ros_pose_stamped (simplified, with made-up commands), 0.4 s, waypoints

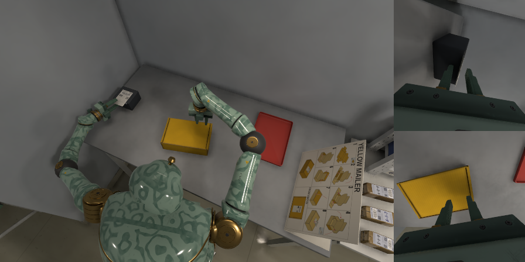R 602 -78 185, 0 -1 -100, -1 -100 1, 34. L 735 476 75, 88 -45 -16, 15 -6 99, 30. Base. Camera 57 -181 1029, 50 12 -86, 17 -98 -4
right_pose: {position: {x: 0.6016, y: -0.0777, z: 0.1855}, orientation: {x: 1.000, y: -0.006, z: -0.001, w: 0.003}}
right_gripper: {position: 0.0339}
left_pose: {position: {x: 0.7353, y: 0.4764, z: 0.0750}, orientation: {x: 0.646, y: 0.403, z: 0.335, w: 0.556}}
left_gripper: {position: 0.0298}
base: {forward: 0.0000, left: 0.0000, turn_left: 0.000}

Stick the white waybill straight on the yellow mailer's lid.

right_pose: {position: {x: 0.6016, y: -0.0777, z: 0.1854}, orientation: {x: 1.000, y: -0.006, z: -0.002, w: 0.003}}
left_pose: {position: {x: 0.7351, y: 0.4770, z: 0.0751}, orientation: {x: 0.645, y: 0.404, z: 0.336, w: 0.555}}
left_gripper: {position: 0.0000}
base: {forward: 0.0000, left: 0.0002, turn_left: 0.000}
